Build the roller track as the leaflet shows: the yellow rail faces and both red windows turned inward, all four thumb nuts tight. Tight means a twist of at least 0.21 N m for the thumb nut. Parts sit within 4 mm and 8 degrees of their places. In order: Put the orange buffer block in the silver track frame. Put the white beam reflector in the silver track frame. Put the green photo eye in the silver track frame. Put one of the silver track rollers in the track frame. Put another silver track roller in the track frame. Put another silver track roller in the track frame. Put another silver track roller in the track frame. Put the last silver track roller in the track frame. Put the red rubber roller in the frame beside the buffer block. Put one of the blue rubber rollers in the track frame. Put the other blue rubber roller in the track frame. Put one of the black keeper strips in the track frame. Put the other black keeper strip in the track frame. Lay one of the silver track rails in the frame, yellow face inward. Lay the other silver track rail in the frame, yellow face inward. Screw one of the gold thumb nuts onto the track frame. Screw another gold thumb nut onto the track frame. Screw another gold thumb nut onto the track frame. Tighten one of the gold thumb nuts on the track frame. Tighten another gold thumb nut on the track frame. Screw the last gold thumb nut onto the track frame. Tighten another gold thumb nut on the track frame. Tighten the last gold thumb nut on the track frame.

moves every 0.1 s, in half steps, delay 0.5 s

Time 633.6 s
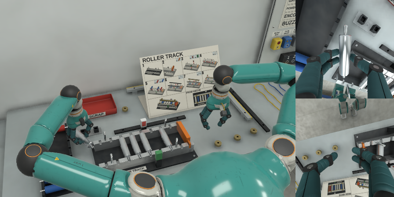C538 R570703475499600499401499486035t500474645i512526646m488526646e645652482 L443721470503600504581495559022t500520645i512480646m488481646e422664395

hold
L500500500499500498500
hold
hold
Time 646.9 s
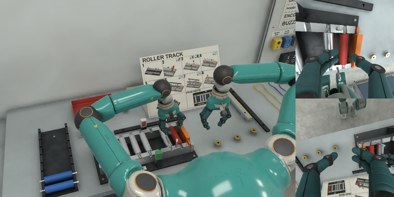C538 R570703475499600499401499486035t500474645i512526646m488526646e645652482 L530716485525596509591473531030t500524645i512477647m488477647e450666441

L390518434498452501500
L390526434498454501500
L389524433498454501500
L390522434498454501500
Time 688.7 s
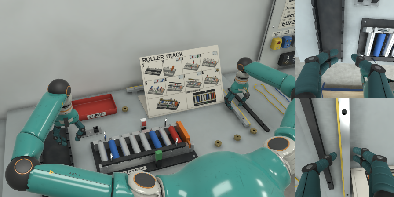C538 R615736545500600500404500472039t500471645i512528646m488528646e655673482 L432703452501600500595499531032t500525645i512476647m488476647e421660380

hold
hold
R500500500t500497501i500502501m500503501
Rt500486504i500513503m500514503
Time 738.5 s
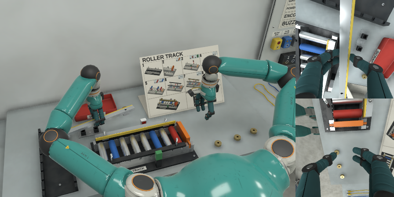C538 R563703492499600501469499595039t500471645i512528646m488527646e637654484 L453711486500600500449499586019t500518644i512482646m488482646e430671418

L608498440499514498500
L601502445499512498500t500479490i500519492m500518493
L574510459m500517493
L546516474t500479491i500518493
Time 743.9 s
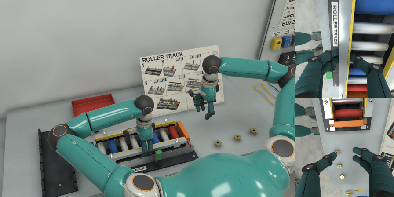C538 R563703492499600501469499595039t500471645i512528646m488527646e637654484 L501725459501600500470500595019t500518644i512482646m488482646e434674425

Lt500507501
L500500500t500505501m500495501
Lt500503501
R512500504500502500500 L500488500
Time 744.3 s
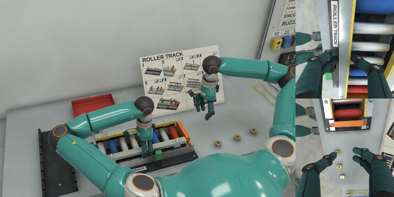C538 R563703492500600501469499595039t500471645i512528646m488527646e637654484 L501726459501600500470501595024t500520644i512480646m488480646e435674425

R534500511500504500500 L500466500e504474500
R563500521500514500500 L510442503500498500500
R590500528500530500500 L528426507500494500500
R604500533500540500500 L560432518500488500500
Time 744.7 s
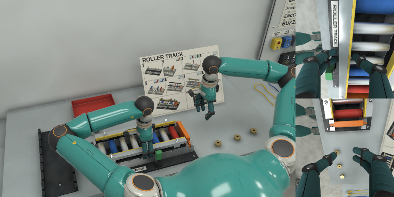C538 R563703492499600501469499595039t500471645i512528646m488527646e637654484 L501726459501600500470500595038t500528645i512473647m488473646e435674425

R611500535498546501500 L597454530500480500500
R612500537497548499500 L618482537500476500500
R613500539499550498500 L625504538500476500500
R610500536499546498500 L625518538500476500500
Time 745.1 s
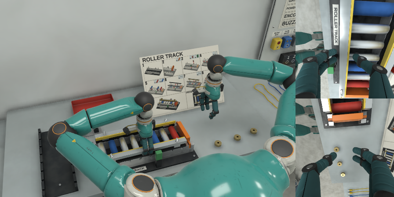C538 R573703495499600501476499597039t500471645i512528646m488527646e648655480 L503717459501600500469500595039t500528645i512472647m488472647e437668427

R604498533500542500500 L625522536500478500500
R586500530500530500500 L625524536502478499500
R562500522500514500500 L625526536502478499500
R534500511501504497500 L624530539502478499500
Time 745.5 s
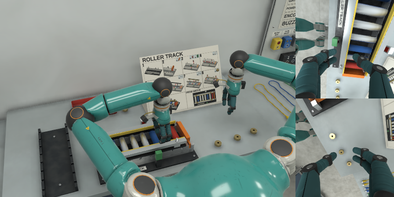C538 R597703503500600500511500599039t500471645i512528646m488527646e664657468 L524709466501600500455500589039t500528645i512472647m488472647e457663444

R512500504 L621538538502478499500
L611552533502480499500
R500500500500500500500 L599570529503482497500
L566574522503488497500
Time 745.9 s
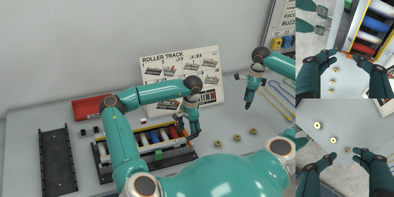C538 R617703510499600499537501593039t500471645i512528646m488527646e672658460 L551714474500600499441500580039t500528645i512472647m488472647e483664454

L533566513
L509542507
L501520502
L500504500500500500500
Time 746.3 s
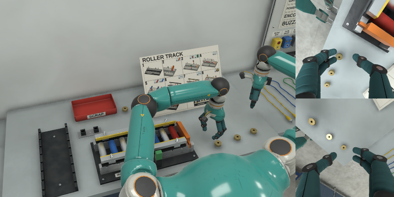C538 R620703511500600500538500593039t500471645i512528646m488527646e672658459 L574722481499600499430500571039t500528645i512472647m488472647e504667456

hold
hold
L499502503
L500510504502500499500
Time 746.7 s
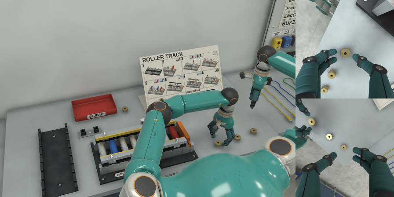C538 R620703511500600500538500593039t500471645i512528646m488527646e672658459 L583735484500600500426500567039t500528645i512472647m488472647e514674456

L498520505
L499526503
L501524502t500496500i500504500m500505500
L500516500t500488500i500512500m500512500
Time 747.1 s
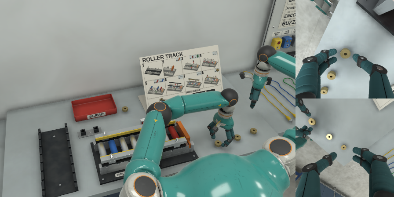C538 R620703511500600500538500593039t500471645i512528646m488527646e672658459 L583735484500600500426500567039t500528645i512472647m488472647e514675456

L500508500i500512500m500512500
Lt500496499i500503499m500503499
L500502500t500494497i500503498m500505497
Lt500489495i500507497m500508496
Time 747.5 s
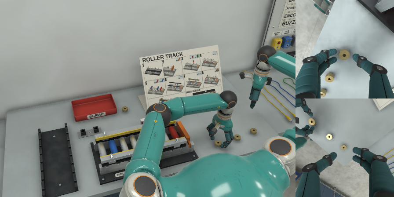C538 R620703511500600500538500593039t500471645i512528646m488527646e672658459 L583740484500600500426500567039t500528645i512472647m488472647e514677456

Lt500489496m500509497
L500496500t500489496i500508498m500510497
L500474500t500491497i500506498m500508498
L496448500500498500500t500493498i500505499m500507499
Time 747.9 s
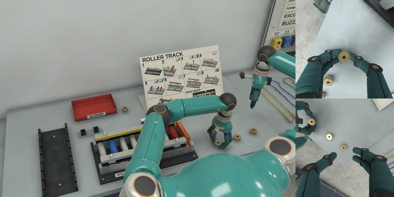C538 R620703511500600500538500593039t500471645i512528646m488527646e672658459 L583741484500600500426500567023t500521646i512480646m488480647e514678456

L480418493500492500500
L461398487500484500500m500507498
L432400478500472500500t500491497i500507498m500508497
L405420469500462500500t500489496m500509496
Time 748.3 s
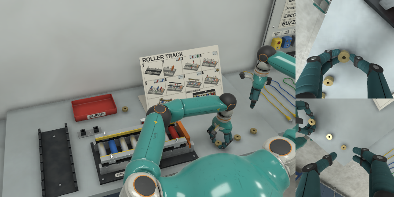C538 R620703511500600500538500593039t500471645i512528646m488527646e672658459 L583741484500600500426500567021t500519645i512481646m488481646e514677456

L387446466498460501500i500508498m500510497
L379466462497462499500t500488496i500508497
L376480459497464499500
L371488459498464501500
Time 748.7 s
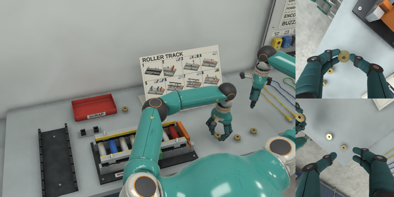C538 R620703511500600500538500593039t500471645i512528646m488527646e672658459 L577722483500600501420499561021t500519645i512481646m488481647e504665456

L371490459498466501500
L372490460498466501500
L372490460498466501500
L371488459498466501500e393490414
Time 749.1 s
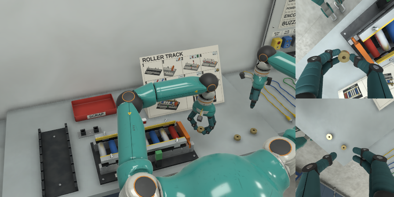C538 R620703511500600500538500593039t500471645i512528646m488527646e672658459 L552711475501600501407500536021t500519645i512482646m488481646e477660452

L373488458496466501500e400490405
L371490459496464501500e409496395
L372492460498466501500e419498385
L374494460498466501500
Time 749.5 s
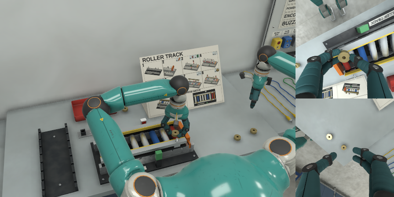C538 R620703511500600500538500593039t500471645i512528646m488527646e672658459 L525709466500600501401500511021t500519645i512482646m488481647e451659439

L376502461500472500500
L385516462500478500500
L419528473498486501500
L456534486
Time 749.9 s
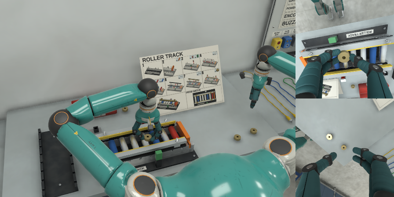C538 R620703511500600500538500593039t500471645i512528646m488527646e672657459 L497707457500600500401500484021t500519645i512482646m488481647e431658416

L484524497
hold
hold
hold
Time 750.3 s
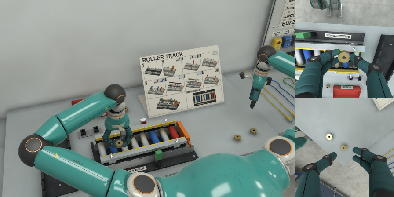C538 R620703511500600500538500593039t500471645i512528646m488527646e672657459 L474708450501600500406501467021t500519645i512482646m488481647e423659396

L500500500
hold
hold
L502502499
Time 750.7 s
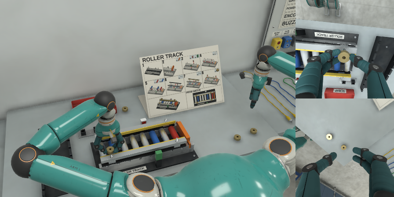C538 R620703511500600500538500593039t500471645i512528646m488527646e672657459 L469712448500600500406500465021t500519645i512482646m488481647e421660390

L502506499
L503508497
L503508497
L502508499i500508498m500511496
L500510500
L500510500
L500510500
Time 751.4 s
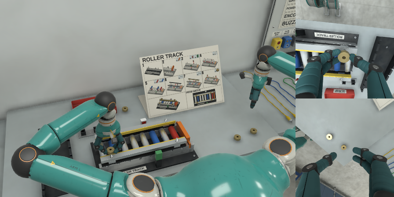C538 R620703511500600500538500593039t500471645i512528646m488527646e672657459 L469713448500600499406500465021t500519645i512482646m488481647e421660390

L500510500
L500510500
L500506500
hold
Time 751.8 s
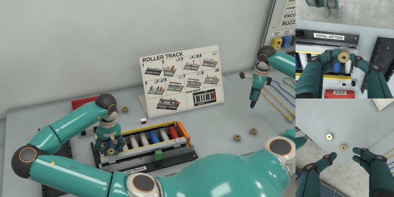C538 R620703511500600500538500593039t500471645i512528646m488527646e672657459 L469715447500600499406500465021t500519645i512482646m488481646e421661390

L502500499
hold
hold
R505518496500490500500
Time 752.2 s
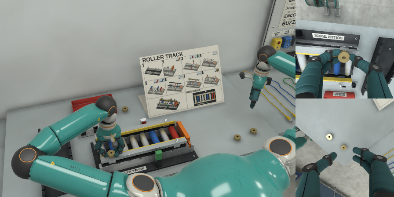C538 R620703511500600500538500593039t500471645i512528646m488527646e672657459 L469718447500600500406500465021t500519645i512482646m488481646e421662390

R510536492500478500500
R515546488500458500500
R514550486500438500500
R516552485500426500500
R517554487500422500500
R517556487501422502500
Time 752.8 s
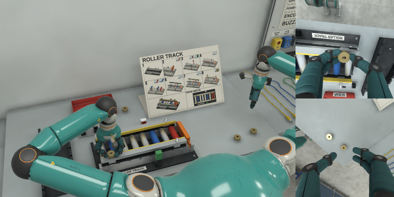C538 R620704511500600500535500594039t500471645i512528646m488527646e673658459 L469718447500600500406500465021t500519645i512482646m488481646e421662390

R514556486501422502500
R514556486500426500500
R515556488500434500500
R512552491500458500500
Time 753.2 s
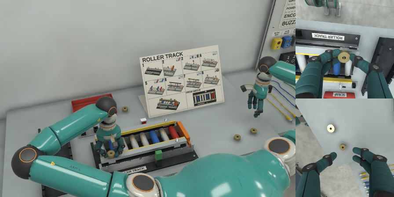C538 R624716508501600500486500599039t500471645i512528646m488527646e676659454 L469718447500600500406500465021t500519645i512482646m488481646e421662390

R509540495500484500500
R503522497500496500500
hold
hold
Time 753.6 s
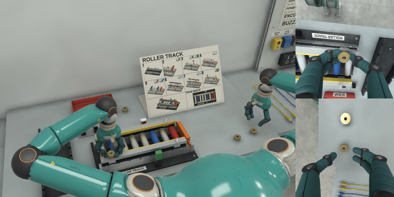C538 R627727505500600500440500580039t500471645i512528646m488527646e678660451 L469718447500600500406500465021t500519645i512482646m488481646e421662390

R500500500
hold
hold
R500510504
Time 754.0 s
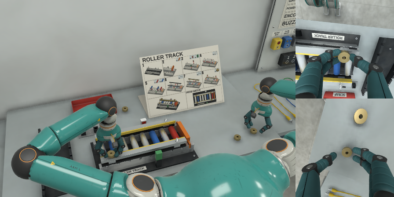C538 R629736504500600500426500567039t500471645i512528646m488527646e679660451 L469718447500600500406500465021t500519645i512482646m488481646e421662390

R499520509
R501524508
R501522502t500504500i500496500m500496500
R500516500t500512500i500489500m500489500
R500508500i500489500m500489500
Rt500502500i500498500m500498500
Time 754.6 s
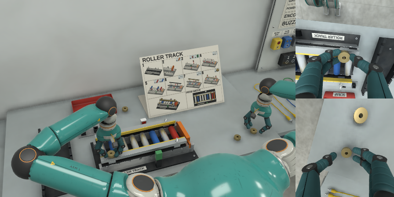C538 R628738505500600500426500567039t500471645i512528646m488527646e678661452 L469718447500600500406500465021t500519645i512482646m488481646e421662390

Rt500505498i500497499m500496499
Rt500510496i500494497m500493497
Rt500512495i500491497m500491497
R500498500t500512496i500491497m500490497
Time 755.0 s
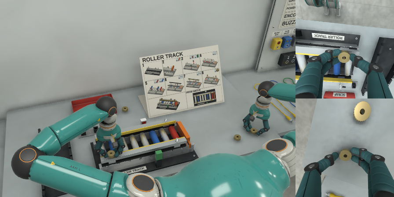C538 R628741505500600500426500567025t500479645i512521646m488521647e678662453 L469718447500600500406500465021t500519645i512482646m488481646e421662390

R496482500
R483462500
R452452497500494500500
R419452494500488500500
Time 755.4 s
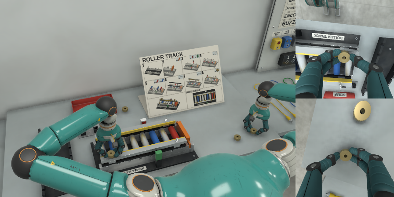C538 R628742505500600500426500567021t500481645i512519646m488519646e678662453 L469718447500600500406500465021t500519645i512482646m488481646e421662390

R395458494500482500500
R387464495500478500500
R385468494500476500500e436512575
R385470494500476500500e426508575
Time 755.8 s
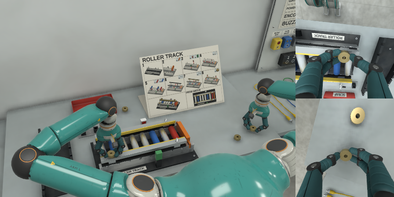C538 R624735505500600500425500566020t500481645i512519646m488519646e677662454 L469718447500600500406500465021t500519645i512482646m488481646e421662390

R383470497500476500500e419506573
R383472495500474500500e409500566
R385472494501474502500
R383472495501476502500
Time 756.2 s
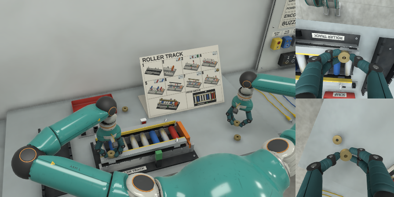C538 R600727504500600500416500554020t500481645i512519646m488519646e666665469 L469718447500600499406500465021t500519645i512482646m488481646e421662390

R383472495500476500500
R383470495500476500500
R385472494501474502500e390490524
R385474494501476502500e386486515
